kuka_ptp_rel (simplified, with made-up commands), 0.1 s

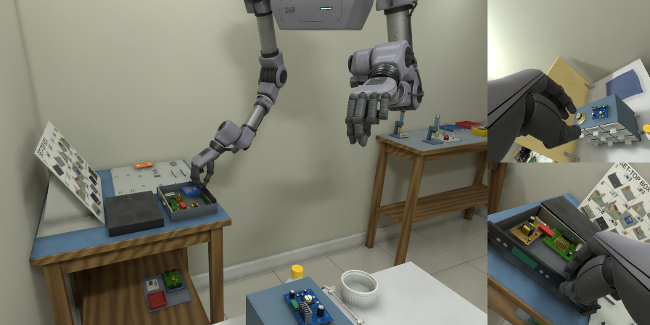R joints -28 1 77 -58 -18 75, 267 -299 46, 7 -3 -100, 91 -40 8, 0, tips 14 40 124, 21 54 125, 5 53 125, -12 43 56, -28 40 51. L joints -15 11 132 0 -60 1, 437 316 372, 35 14 -93, -94 10 -33, 18, tips 15 -30 124, 22 -64 126, 5 -63 125, -11 -40 66, -27 -38 60. Torso joints 719. Base. Camera 1126 532 566, -75 -56 -34, -60 80 1

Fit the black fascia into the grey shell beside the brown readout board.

R: PTP_REL {A1 0.18, A2 0.13, A3 -0.80, A4 -1.49, A5 0.34, A6 1.70}
L: PTP_REL {A1 -0.04, A2 0.06, A3 0.02, A4 0.01, A5 0.01, A6 0.04}
L: GRIP(18.4)
